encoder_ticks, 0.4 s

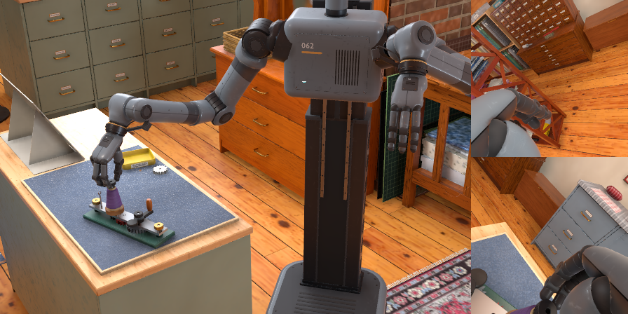R joints -8 28 34 105 34 -75 -5, 438 -594 158, -1 1 -100, 95 -32 -1, 25, tips 16 26 123, 25 68 125, 6 67 124, -14 43 56. L joints 45 64 -19 127 60 -98 53, 565 219 445, 0 1 -100, -100 1 0, 96, tips 17 13 122, 29 -106 123, 6 -107 125, -18 -107 121. Torso joints 719. Base. Camera 1977 252 1094, -85 -26 -45, -27 96 -3
1962,2366,2433,3246,2432,1189,1988,25,16,26,123,25,68,125,6,67,124,-14,43,56,2555,2781,1836,3495,2726,928,2646,96,17,13,122,29,-106,123,6,-107,125,-18,-107,121,719,0,0,2048

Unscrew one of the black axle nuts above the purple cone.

2090,2227,2375,3207,1897,1074,2554,26,17,26,123,25,69,125,6,68,124,-14,41,61,2556,2781,1836,3495,2726,928,2646,96,17,13,122,29,-106,123,6,-107,125,-18,-107,121,718,0,0,2048
